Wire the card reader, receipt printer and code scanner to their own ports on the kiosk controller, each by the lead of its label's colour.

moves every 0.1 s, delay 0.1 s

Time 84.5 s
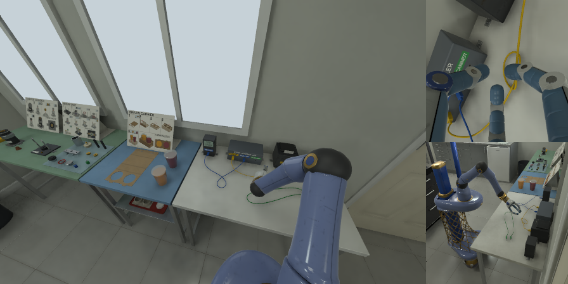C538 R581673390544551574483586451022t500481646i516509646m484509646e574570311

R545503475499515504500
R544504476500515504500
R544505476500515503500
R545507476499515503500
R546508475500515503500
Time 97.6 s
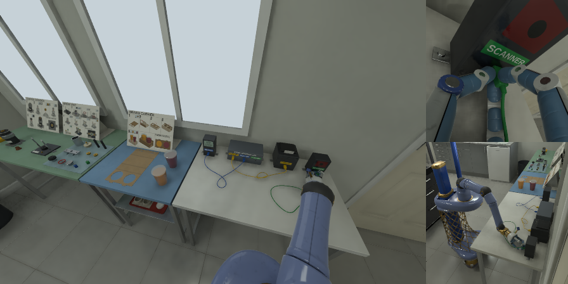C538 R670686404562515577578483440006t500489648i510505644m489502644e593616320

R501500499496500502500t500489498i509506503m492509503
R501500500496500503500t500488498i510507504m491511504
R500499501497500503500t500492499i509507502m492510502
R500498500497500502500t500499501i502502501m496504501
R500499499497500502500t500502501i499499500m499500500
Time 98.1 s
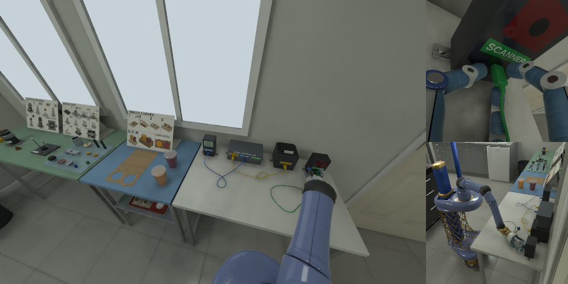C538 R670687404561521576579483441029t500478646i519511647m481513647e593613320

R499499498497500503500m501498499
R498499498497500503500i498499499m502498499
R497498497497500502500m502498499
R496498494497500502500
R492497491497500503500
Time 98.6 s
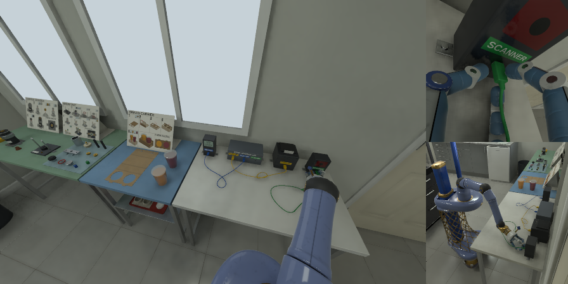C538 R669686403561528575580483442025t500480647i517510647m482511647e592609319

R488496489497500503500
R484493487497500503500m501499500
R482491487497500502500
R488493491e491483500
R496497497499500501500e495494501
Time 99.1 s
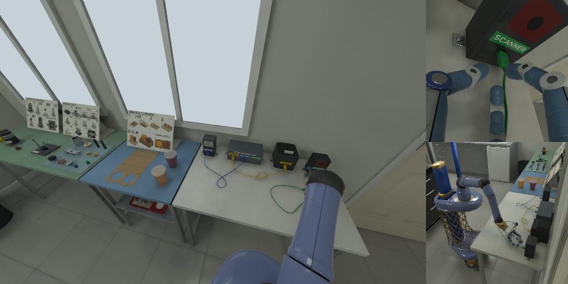C538 R662683396559534573580484443024t500480647i517510646m483510647e590598319

hold
hold
R497489499499502500500t500501500i499499500m501500500
R493479498498504499500
R487476496496509499500
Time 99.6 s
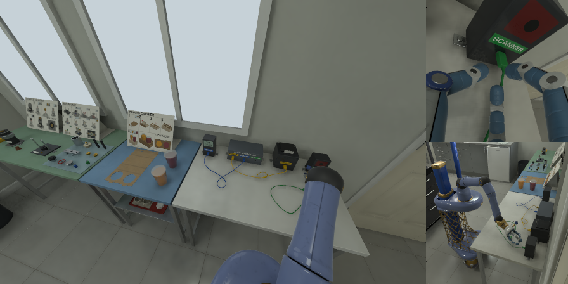C538 R661680396560535571579483441023t500480647i517510646m483510646e587595319

R482482494493514499500
R479487493492517500500
R479491492492518500500
R480495491492518500500e438507520
R481496492493518501500e436516519
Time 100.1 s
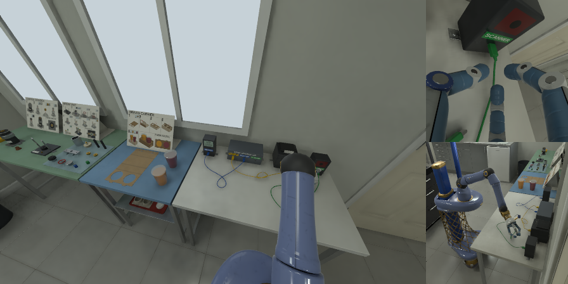C538 R652673391576543549562475426021t500481647i516509646m484510646e566585324

R481497494494517501500e446518514
R481499496494515501500e470509506
R481502494494515502500e494499500
R480505491493517504500e510493497
R478506491492518505500
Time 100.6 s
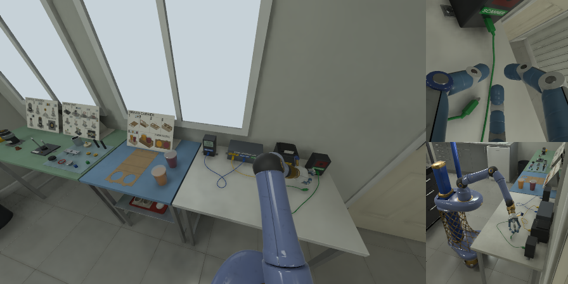C538 R642672387584549523541468414021t500481647i516509646m484510646e546590329

R478507492493518505500
R479510492494517505500
R478514492494517506500
R481519492495514505500
R485524494497511504500
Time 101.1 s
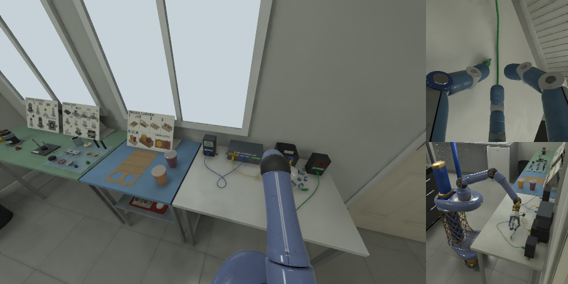C538 R630678383582557491518461409021t500481647i516509646m484510646e552591329

R491519496498506502500
hold
R499502499500501500500
R500500500
hold
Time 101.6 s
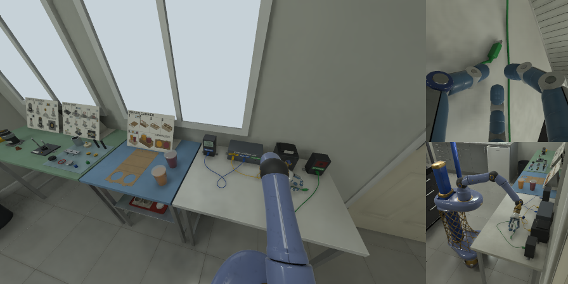C538 R627684381579559484511459409021t500481647i516509646m484510646e554598332

hold
R508501500500501500500
R519502499500504500500
R525505499500505500500
R523508499500505500500
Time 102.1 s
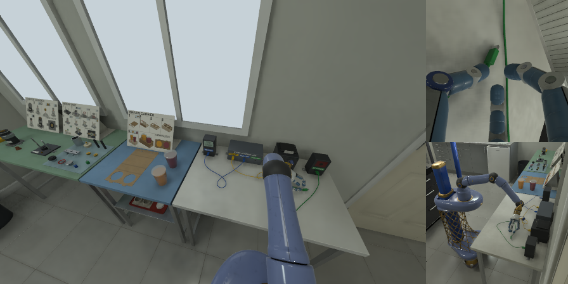C538 R632685381579559480508459409021t500481647i516509646m484510646e557600332

R517509499500504500500
R512510499
R508510499
R505509500
R503505501
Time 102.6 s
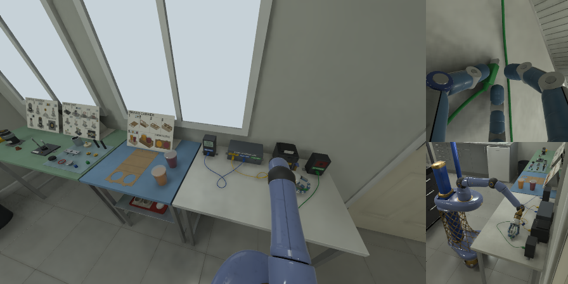C538 R640690380578559477504459409021t500481647i516509646m484510646e564609332

hold
hold
hold
hold
R499502499t500504500i497498500m503498500
R499503499t500505500i496498500m504497500
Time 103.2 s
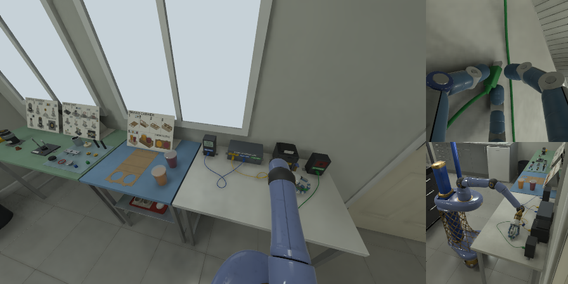C538 R640691380578559477504459409020t500482646i516509647m484509646e564611332

Ri496498500
Rt500502499i496498498m504497498
Rt500509496i488493493m512493493
Rt500514492i482489488m519489488
Rt500509496i490494495m511493494
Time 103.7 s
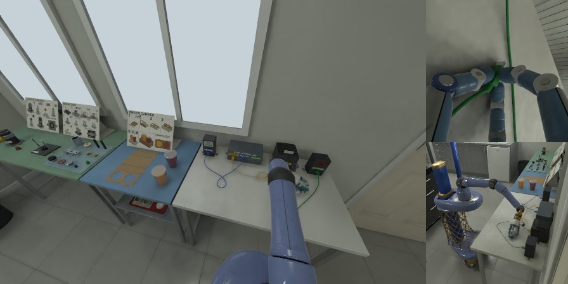C538 R640692380578559477504459409007t500488646i508505644m489507645e564611332

Rt500508496
Rt500506498i495497497m507494497
Rt500522488i503502499m518488487
Ri505503499
Rt500521489i505503499
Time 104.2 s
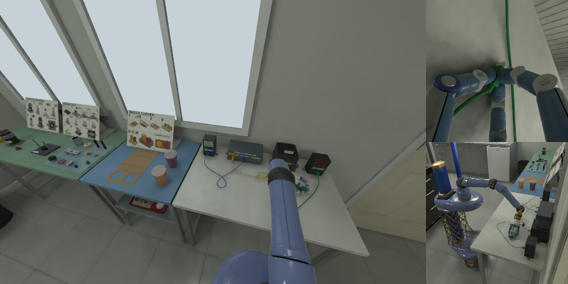C538 R640692380578559477504459409006t500492645i510507643m492511645e564611332

Rt500517491i504500499m515483487
Rt500515491i500497499m513481487
Rt500514491i497495500m512480488
Ri496498501
hold
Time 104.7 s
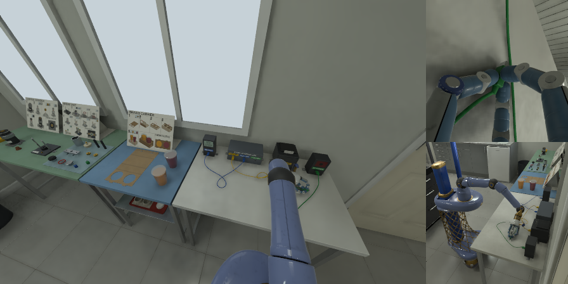C538 R640692380578559477504459409007t500493645i513505643m493512645e564611332

Ri495500500
Ri493500499
Ri491500498
Ri489500497
Ri489499495m515482487
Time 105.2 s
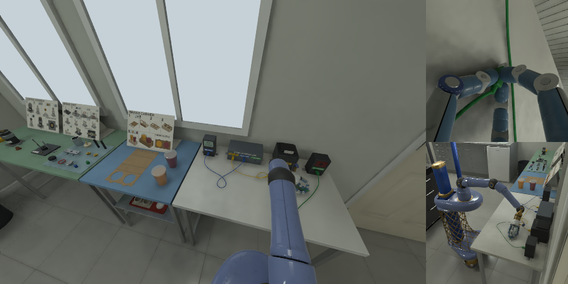C538 R640692380578559477504459409006t500493645i510506645m492511645e564611332

Ri490498494
R500499500
R499492500
R496485501
R490479504503498499500e486478499
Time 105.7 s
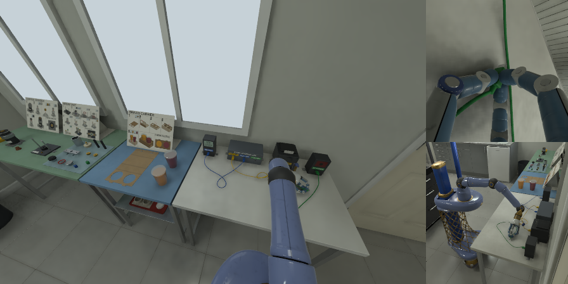C538 R640690380578559477504459409005t500493645i508507644m491511645e564610332

R484476507506496498500
R477477509510493496500
R474481510514490496500
R474487510515489497500
R475490510515489498500
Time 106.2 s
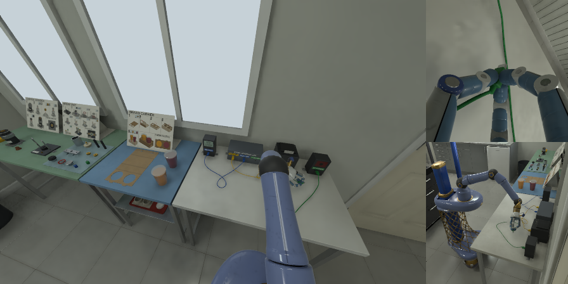C538 R629679385582557498514476404005t500493645i508507644m491511645e552594330

R477493510516489499500
R478494510516489499500
R478495510516489500500e454501495
R479497510515489502500e446514496
R483498507513491503500e448523496
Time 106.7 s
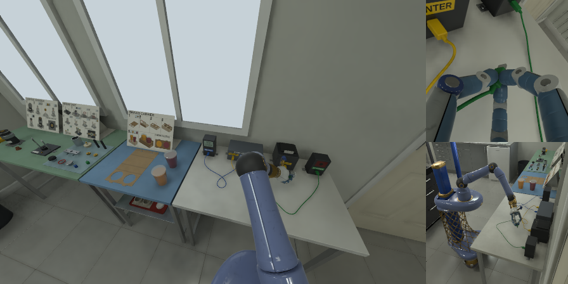C538 R616676391579553531534504406005t500493645i508507643m491511645e531587327

R489501502509494503500e489498496
R489499504509494502500e524474495
R488496509511492503500e530472495
R482497511513490505500e528478495
R480499511514489506500e532480495
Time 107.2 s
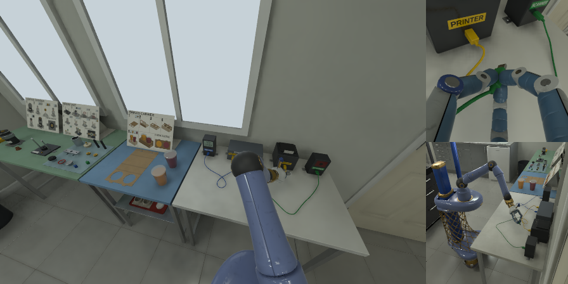C538 R608675394569550552546525415005t500493645i507507643m491510645e530581324

R480500511514487508500e535483495
R481500511514487509500
R481500511514487510500
R482501511513487510500
R482501510512487511500
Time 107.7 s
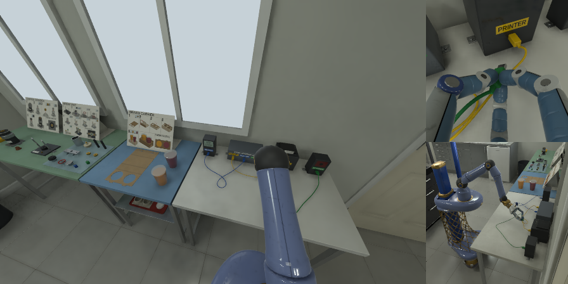C538 R598676400550544574556549433005t500493645i507507643m491510645e543576322

R483501510511487512500
R484501510511487513500
R485502511510487513500
R485502511509487513500
R485503510508487514500
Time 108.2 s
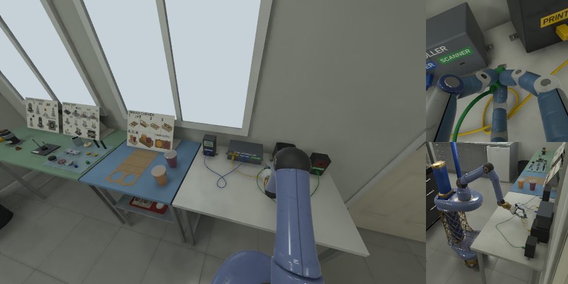C538 R587677406523537590554572456005t500493645i507507643m491510645e558578322

R486504511508487514500e539515497
R487505512507487514500e547518493
R488505513506487514500e549521490
R487505514505487515500e546525490
R487507516505487515500e541530491
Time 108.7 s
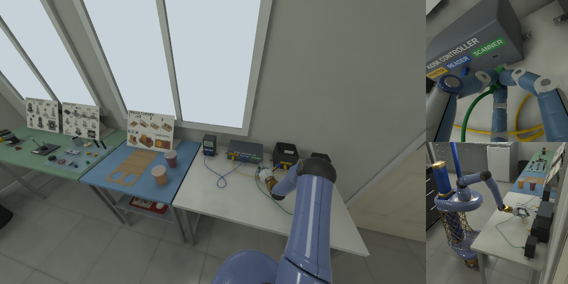C538 R578679412493529595541588476005t500493645i507507643m491510645e578586320

R490509516504488512500e534533493
R495510515502492508500e525529494
R499508512501496505500e517524496
R501504507501498502500
hold
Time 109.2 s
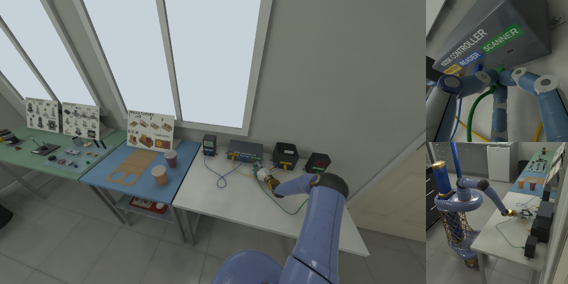C538 R573684419475523594529595484005t500493645i507507643m491510645e593600317

hold
hold
hold
R503501503503499495500e505508499
R505503507505498490500e507514499
R506504508505498490500e504512500
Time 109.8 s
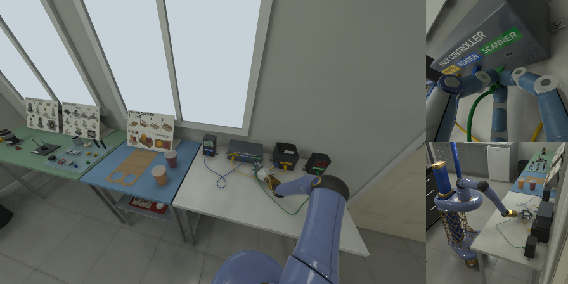C538 R574684421475521594534593488005t500493645i507507643m491510645e594602317

R505503506503499492500
R502501505502499495500
R502500504
hold
R501500501
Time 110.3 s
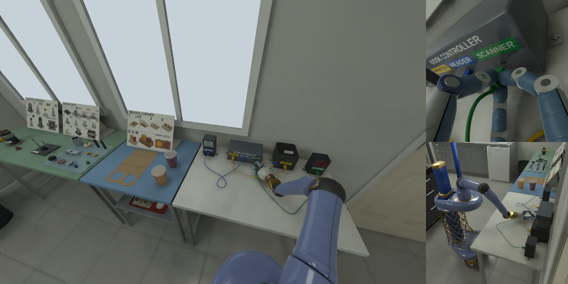C538 R576685424474520595543590493005t500493645i507507643m491510645e595607317

hold
hold
R500499500500501500500
R500499501500501499500
R500499502
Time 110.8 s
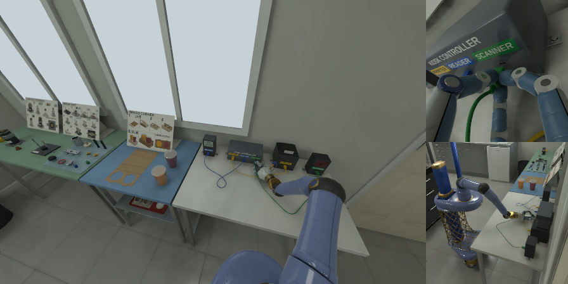C538 R576685424475520595543590493005t500493645i507507643m491510645e595607317

R500500503
R500500503
R501500503
R501500504
R501500504
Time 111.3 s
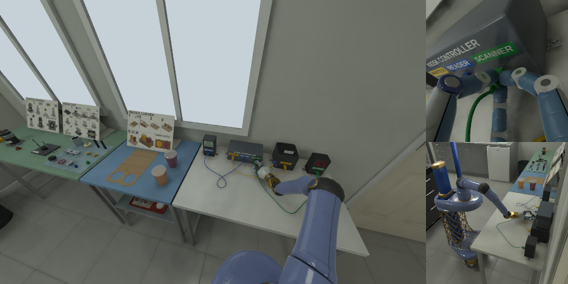C538 R576685425475520595544590493005t500493645i507507643m490510645e594607318

R501500504
hold
hold
hold
R500501504501501502500
R500502505501501504500
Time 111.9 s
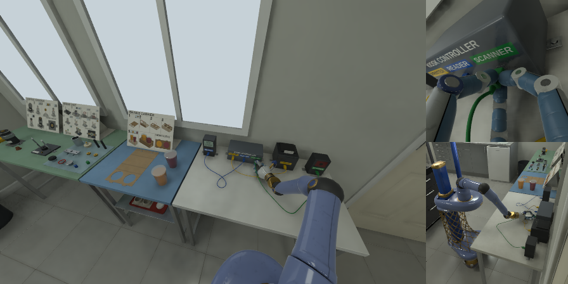C538 R576685426475520595544590493005t500493645i507507643m490510645e594607318

R500502505501500505500
R500501506501500504500
R500501507i502498501
R500501508i504497502
R501500509i506496502
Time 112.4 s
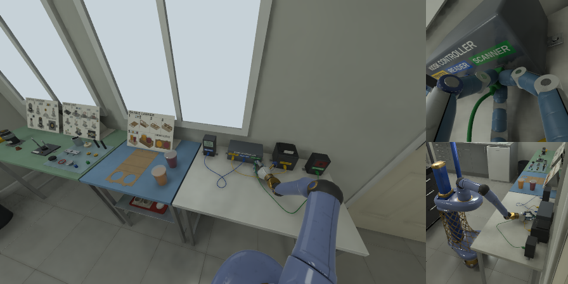C538 R576686426474517595538592494005t500493645i508507643m491511645e595610318

R502500509i506495501
R501500507i503496500
R501500507i499498499
R502500507i496502499m515481488
R502500507
hold
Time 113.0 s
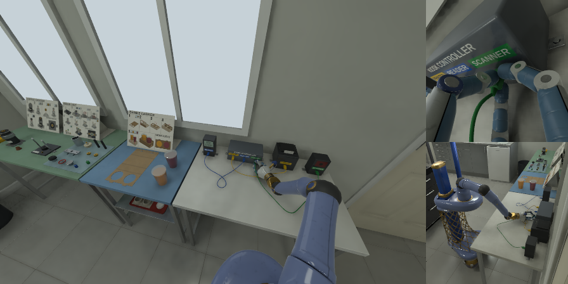C538 R576686428474517595538592494007t500494644i513503644m491512645e595611319

hold
R501500504
R501500501
R500500499
R500500498
hold
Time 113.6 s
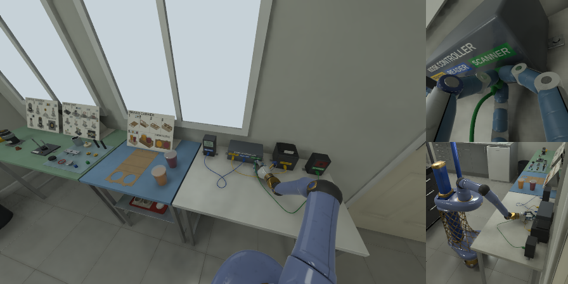C538 R576686427475517595538592494006t500494644i512505644m491512645e595611318

hold
R501500499498500500500t500511493i498501499m512485491
R501499500497500499500t500504498i499500500m504495498
R500499500496500499500t500499500i501500500m499500500
R500499500496500499500t500499500m499500500e502494497
R500499500496500499500t500498499i503501500m499500499e504497497
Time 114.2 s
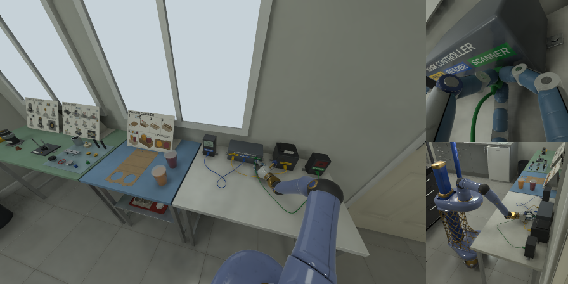C538 R576686427475521594539591490009t500492645i512505644m490513646e595608317

R500499499496500499500t500498499i503502500m498501499e505495495
R499499498496500499500t500493500i505503500m496501499e505495495
R499499496496500499500t500492501i504503501m493499500e505495495
R501498495496500499500t500492502i502503502m493498501e505493494
R502498493496500499500m497497501e507494493
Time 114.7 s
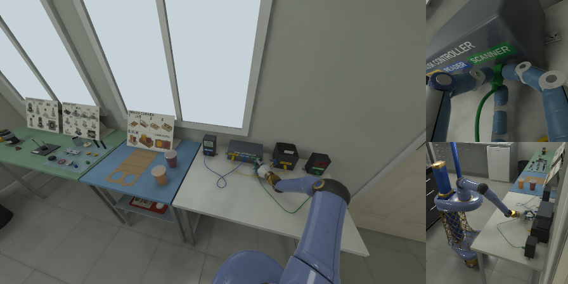C538 R576686426476528593541590484018t500485645i516507644m486513645e597606315

R503497489496500500500e510492489
R506496485496500500500t500499501i500501501e514492485
R508493481496500499500e517489480
R509490480497499499500e517489479
R506493487498499499500e511493486
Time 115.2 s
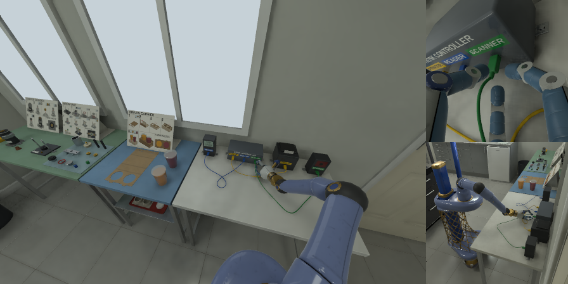C538 R579684419477535591542588477023t500481647i517510647m483511646e603601308

Re504498495
R500500500
hold
hold
hold
R499489488497500499500t500494500i505503500m495502501
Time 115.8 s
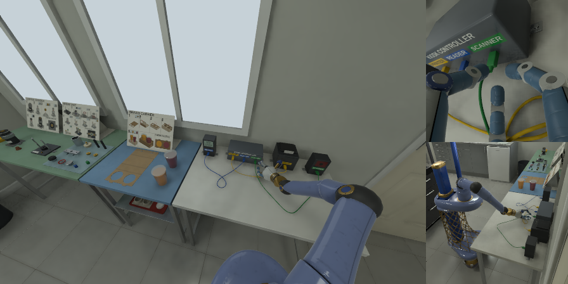C538 R580683415476537590543587476023t500481647i517510647m483511646e606599305

R498476476493500498500t500489500i509505500m490505501e502466480
R495468470488500497500t500484500i514508500m486507501e500455472
R493467470485500497500t500483500i515509500m485508500e493451472
R490466471484499496500e487451473
R489467472483499496500
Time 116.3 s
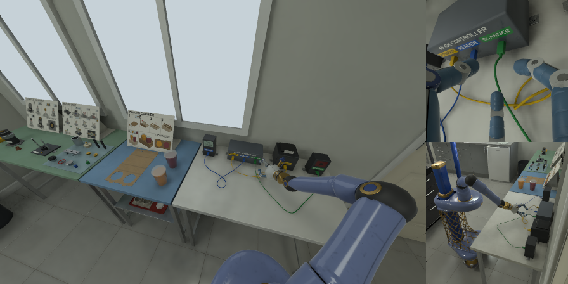C538 R579671404479551583546580463052t500465647i529517647m471517647e604581295

R490470475484499497500
R491475480487499497500
R495485488492500498500
hold
hold
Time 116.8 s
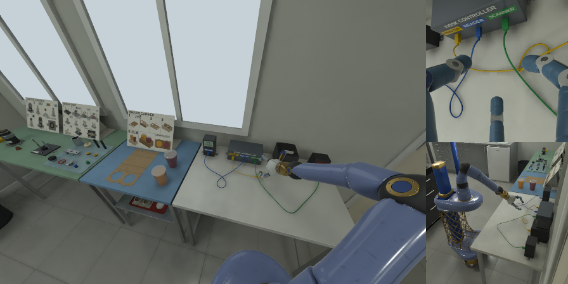C538 R575658391483570569551567446066t500459647i535521647m465520647e595563285

R500500500
hold
hold
hold
hold
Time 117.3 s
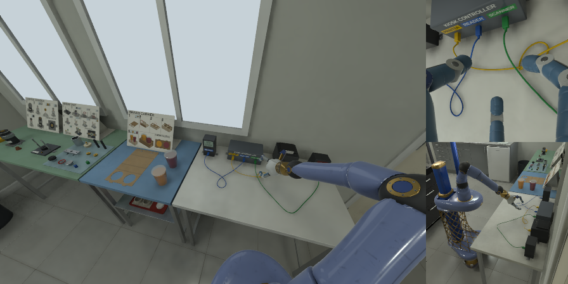C538 R575658391482571569551566445066t500459647i535521647m465520647e595563285

hold
hold
hold
hold
hold
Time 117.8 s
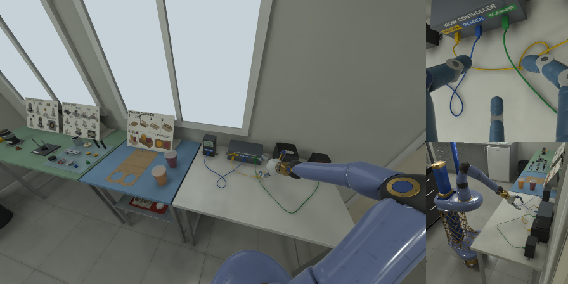C538 R575658391482571569551566445066t500459647i535521647m465520647e595563285

done
